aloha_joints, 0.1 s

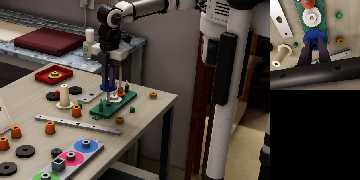R joints 51 99 -90 130 -84 84 152, 597 93 103, 1 0 -100, -96 -30 -1, 15. Torso joints 622. Base. Camera -397 1015 716, 62 -66 -43, -71 -70 4
[0.887, 1.727, -1.572, 2.273, -1.461, 1.463, 2.651, 0.14, 0.622, 0.000, 0.000, 0.000]

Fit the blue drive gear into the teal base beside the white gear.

[0.885, 1.723, -1.583, 2.273, -1.471, 1.458, 2.653, 0.00, 0.622, 0.000, 0.000, 0.000]
